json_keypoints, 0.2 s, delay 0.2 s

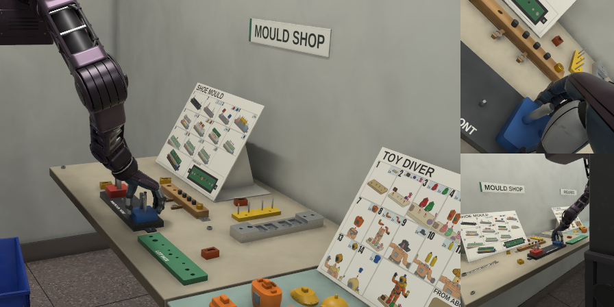R 292 -202 37, 0 -1 -100, 100 3 0, 51, tips 13 6 105, 17 70 105, 3 70 105, -10 70 102, -23 66 92. Base. Camera -243 -1570 594, 48 84 -27, 87 -48 4
{"arm": {"points": [291.6, -200.8, 157.1, 256.1, -202.5, 37.0, 327.4, -200.6, 37.1], "thumb": [12.9, 5.7, 104.7], "index": [17.4, 69.5, 105.4], "middle": [3.2, 69.9, 105.2], "ring": [-10.0, 69.6, 102.2], "little": [-23.4, 66.2, 91.7]}, "base": [0.0, 0.0, 0.000]}

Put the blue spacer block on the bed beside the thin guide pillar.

{"arm": {"points": [291.8, -200.5, 157.3, 252.7, -202.3, 37.3, 331.3, -200.2, 37.3], "thumb": [13.1, 0.7, 104.7], "index": [17.4, 73.8, 105.5], "middle": [3.2, 74.1, 105.3], "ring": [-10.1, 74.6, 102.2], "little": [-23.4, 70.2, 91.7]}, "base": [-0.2, 0.2, 0.000]}
